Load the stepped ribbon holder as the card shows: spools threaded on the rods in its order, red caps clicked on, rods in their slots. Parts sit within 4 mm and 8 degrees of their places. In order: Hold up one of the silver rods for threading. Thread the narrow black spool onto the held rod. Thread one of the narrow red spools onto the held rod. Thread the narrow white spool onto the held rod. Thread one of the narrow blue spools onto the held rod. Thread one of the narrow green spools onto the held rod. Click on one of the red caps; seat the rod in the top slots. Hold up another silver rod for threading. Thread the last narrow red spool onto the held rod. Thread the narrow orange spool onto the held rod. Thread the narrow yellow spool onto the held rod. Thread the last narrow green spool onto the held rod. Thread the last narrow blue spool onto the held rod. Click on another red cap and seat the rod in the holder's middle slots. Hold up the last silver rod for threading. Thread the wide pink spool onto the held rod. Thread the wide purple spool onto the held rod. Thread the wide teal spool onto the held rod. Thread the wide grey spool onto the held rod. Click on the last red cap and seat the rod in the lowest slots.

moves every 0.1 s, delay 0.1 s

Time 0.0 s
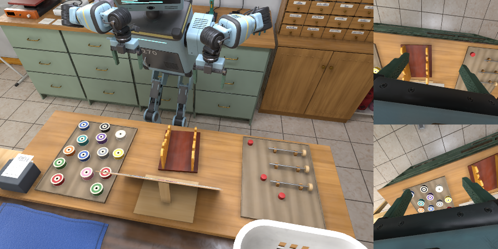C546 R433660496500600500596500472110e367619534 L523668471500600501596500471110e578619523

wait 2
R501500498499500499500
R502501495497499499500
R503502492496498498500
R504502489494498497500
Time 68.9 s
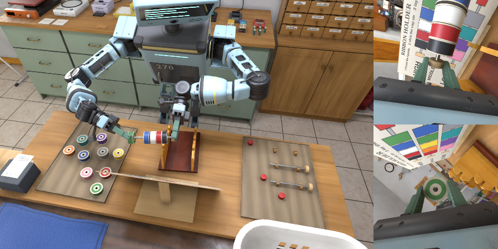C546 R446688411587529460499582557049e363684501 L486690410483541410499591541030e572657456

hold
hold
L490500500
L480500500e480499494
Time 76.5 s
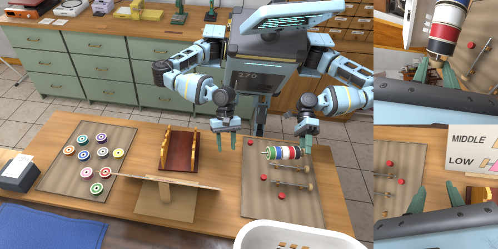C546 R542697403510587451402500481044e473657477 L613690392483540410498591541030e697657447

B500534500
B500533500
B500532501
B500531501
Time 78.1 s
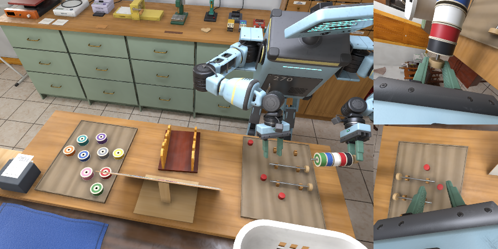C546 R585697396510587451402500481044e517657470 L656690385483540410498591541030e742657440

B500506500
hold
B500501500
hold
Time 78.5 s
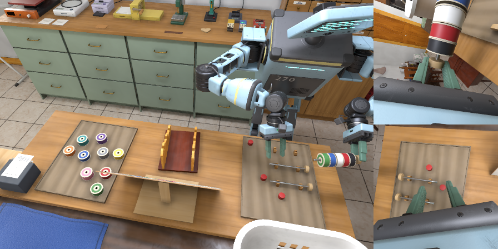C546 R587697396510587451402500481044e520657469 L658690385483540410498591541030e744657439

hold
hold
R499510500
R498522499
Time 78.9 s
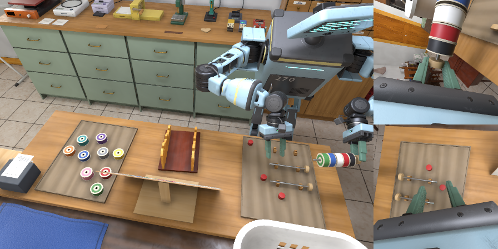C546 R587697396510587451402500481044e520657469 L658690385483540410498591541030e744657439

R496533498
R495539498
R496542499
R497540499
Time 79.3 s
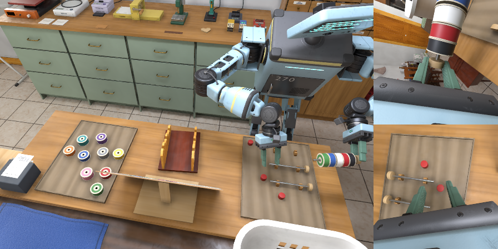C546 R585712395510587451402500481044e519664470 L658690385483540410498591541030e744657439

R498531499500499500500e501513501
R499522500e501507500
R500511500
hold
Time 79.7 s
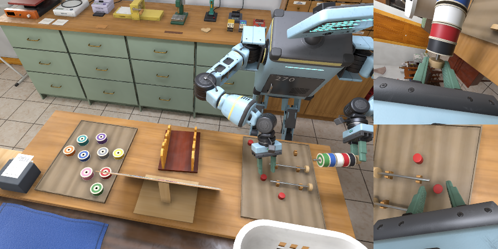C546 R585725395510587452402501480044e519670470 L658690385483540410498591541030e744657439

hold
hold
R500507500
R500515499
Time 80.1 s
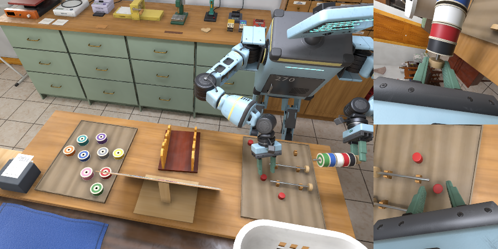C546 R585725395510587451402501480044e519670471 L658690385483540410498591541030e744657439

R500519500
R500518500
R500517500
R500513500
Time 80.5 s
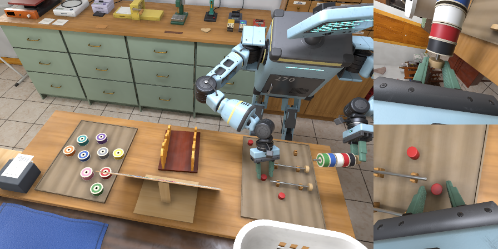C546 R585733395510587451402501480044e520674471 L658690385483540410498591541030e744657439

R500507500
hold
R500500500
hold
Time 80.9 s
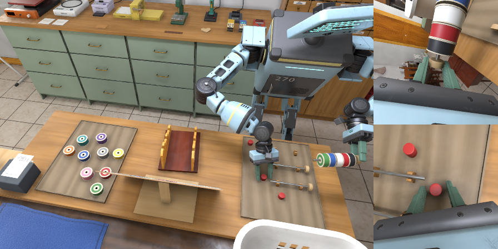C546 R585736395510587451402501480044e520676471 L658690385483540410498591541030e744657439

R500500500500500500460
R500500500500500500460
R500500500500500500463
hold
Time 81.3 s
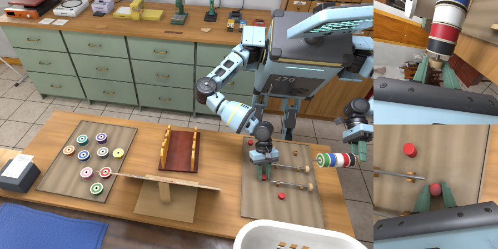C546 R585736395510587451402501480025e520676471 L658690385483540410498591541030e744657439

hold
hold
R500487500
R501474500500501499500e498487499
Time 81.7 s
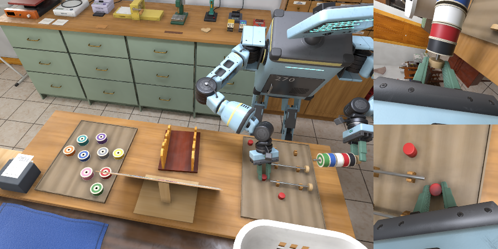C546 R585735395510587452402501480025e520676471 L658690385483540410498591541030e744657439

R504465501503504492500e495483501
R507463501507507484500
R509467501510509477500
R511473501511510474500
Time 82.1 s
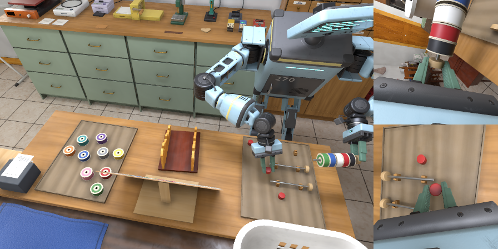C546 R587720395521587456402518489025e518670471 L658690385483540410498591541030e744657439

R511476501511511473500
R511475500511511472500
R511474500511511472500
R511473500511512473500
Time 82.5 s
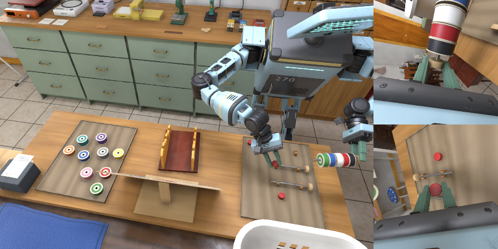C546 R592709395550580466418556511025e516672474 L658690385483540410498591541030e744657439

R510473499511512473500
R510473499511511472500 L499500500
R510473499511511472500 L490500500
R510472498511511473500e496508508 L481499500
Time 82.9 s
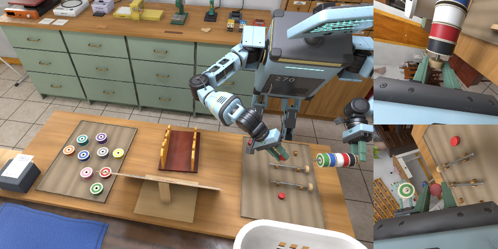C546 R597697395573560468450579535025e514676477 L658690385483540410498591541030e744657439

R508472498510511474500 L477499501
R507474499510510475500 L478499501
R506480499508508479500 L481499500
R505485499505506485500 L484499500500501501500
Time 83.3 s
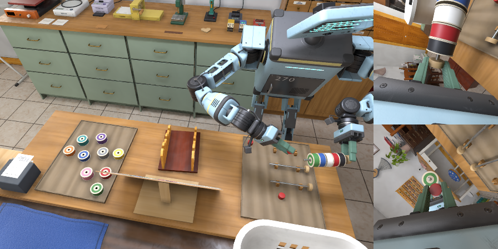C546 R600685395586536463489583554025e513680480 L648690385483540410498591541030e735657435

R503492499503503493500 L491500500
R501497500501501498500 L497499500
hold
hold
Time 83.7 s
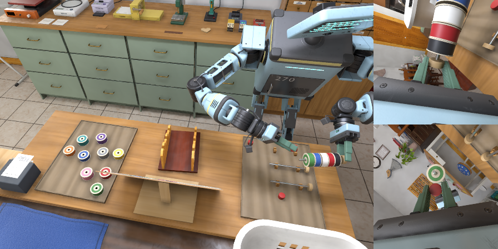C546 R601682394587529460499582558025e513681481 L645690385482540410498591541030e732658433

R500507491 L499499500
R500514482 L498499499
R501515480
R500512483
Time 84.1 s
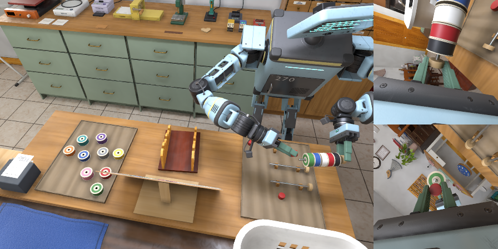C546 R601686389587529461499582558025e515683478 L644690384482540410498591541030e731658433

R500507490
hold
hold
hold
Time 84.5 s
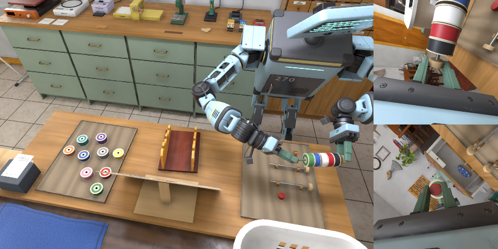C546 R601689386587529460499582557025e518685476 L644690384482540410498591541030e731658433

hold
L499499500
L497499500
L496499500
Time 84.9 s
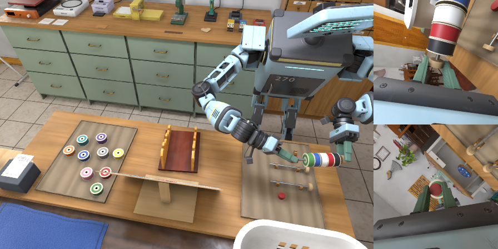C546 R602688386587529460499582557025e518685476 L644690384482540410498591541030e731658433

L496500500
L496500500
L496499500
L496499500
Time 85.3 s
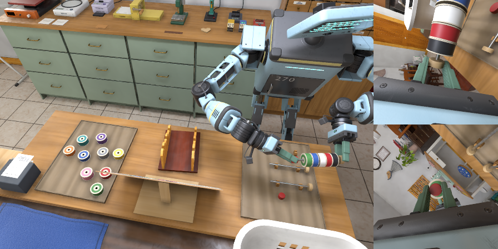C546 R601688386587529460499582557025e518685476 L642690384482540410498591541030e729658432

L496499500
hold
L499500500
hold
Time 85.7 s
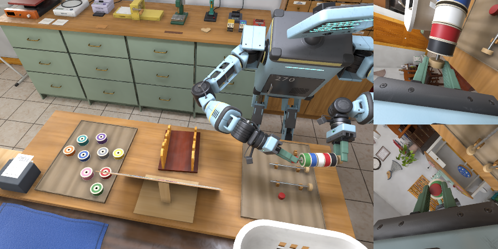C546 R601688386587529460499582557025e518685476 L641690384482540410498591541030e728658431

hold
hold
L498499500
L495499500
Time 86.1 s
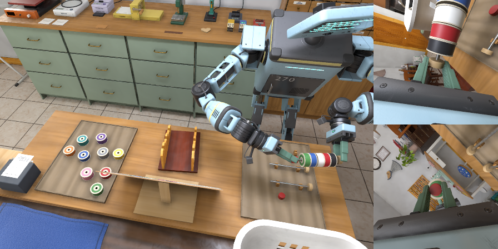C546 R601688386587529460499582558025e518685476 L641690384482540410498591541030e728658431

L494499500e492496498
L493500501
L492499501
L491499501
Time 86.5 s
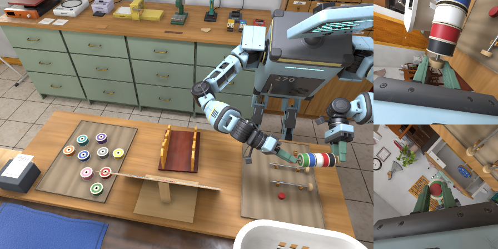C546 R600689386587529460500582557025e518685476 L639690384483540410498591541030e726657431

L490499501
L489499501
L488499501
L487499502
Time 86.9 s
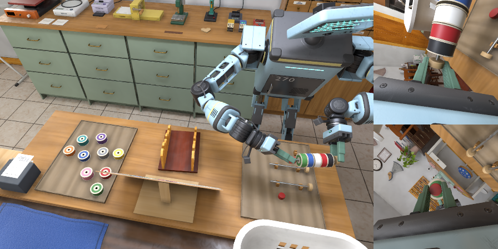C546 R599688385586529459500582557025e517685477 L638690384484540410498591541030e724657430

L486499503
R501500500500500500500 L500500501500500501500
L502499502500502501500
L502499500
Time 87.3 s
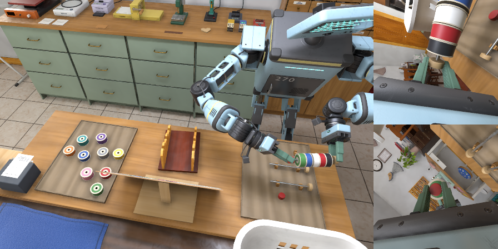C546 R598689385586529459500582558025e517685477 L637690384484540410497591541030e722657430

hold
hold
hold
L500500501500501500500
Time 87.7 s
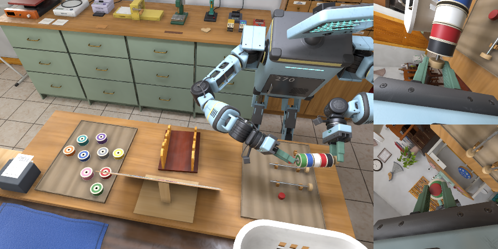C546 R599689385586529459500582558025e517685477 L637690384483540410498591541030e723657430

L502500502500502500500
L504500502
L506500501
L507500500
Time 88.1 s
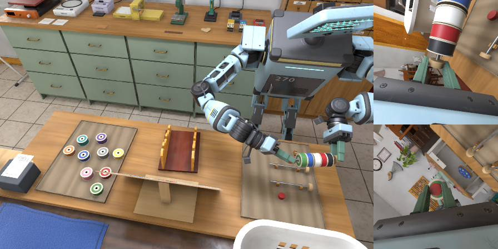C546 R599689385587529459500582558025e517685477 L638690384481540410498591541030e725657430

R499500500500500500500 L499500500500500500500
hold
hold
hold
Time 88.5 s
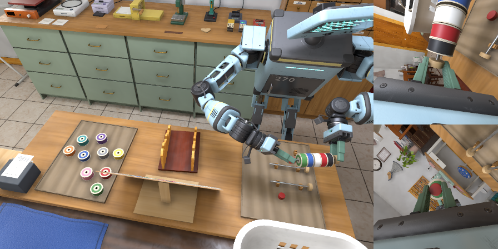C546 R599689385587529460500582558025e517685476 L638690384481540410498591541030e725658431

hold
hold
R500500500500500500519 L500500499500499499500
hold
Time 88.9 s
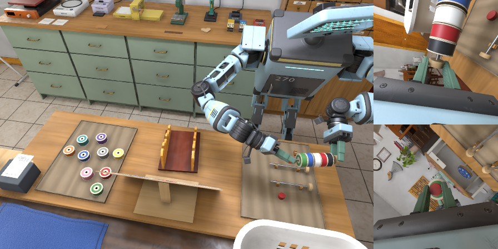C546 R599689385587529460500582558025e517685476 L638690384481540410498591541030e725658431

L500500500
hold
hold
hold
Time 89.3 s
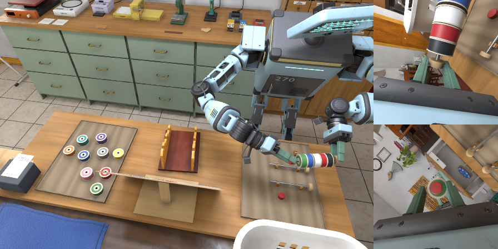C546 R599689385587529460500582558044e517685476 L638690384482541410499591541030e725657430

R489496505 L504499502500501501500
R477493512499499502518 L506499504501502501500
R466494518497497508500 L494499507501502501500
R459498522494494515500 L477499509501502501500
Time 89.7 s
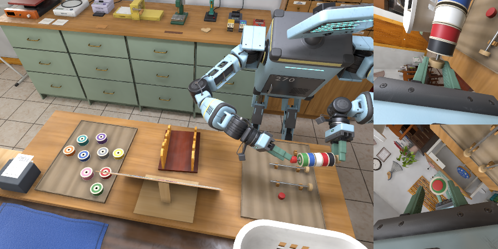C546 R593687389586531460497582557058e514684479 L639690385480541411499591542030e727657431

R456502523492491521500 L467500510501502501500
R457506523490489526500 L465500510502502501500
R459508523489488528500 L465501510502502501500e468498494
R459507522489488528500 L464500510501502502500
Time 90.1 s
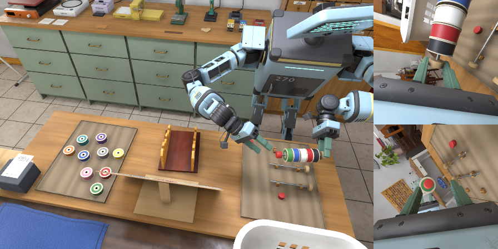C546 R574688398577553465462583542062e506677488 L625690389477543413500589545030e716658428

R457507522490488528500 L464500510501502501500
R456506521490489528500 L464499510501502501500
R457507521489489528500 L466500510501503501500
R457506521489488528500e489487526 L468500509501502501500
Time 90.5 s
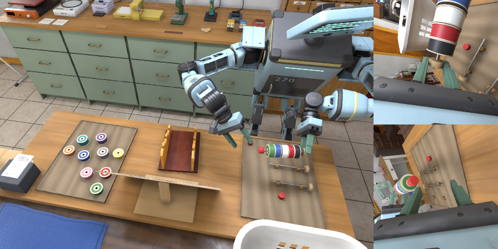C546 R555692407556575466425564519062e500671496 L609690393475545414500589546030e701658427

R456505521490488528500e490487527 L472500508501502501500
R456504520490489527500e491490528 L475500507501502501500
R457505519490489527500e491493532 L480500506
R460503518490489526500 L485499505501501501500
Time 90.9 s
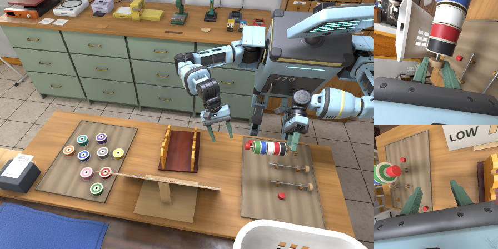C546 R535694416528587459404529495062e496666508 L598690396472546416501588548030e690658428

R468502515492492521500 L492499503
R477501510495494514500
R488501505497497507500
R496500501499499503500
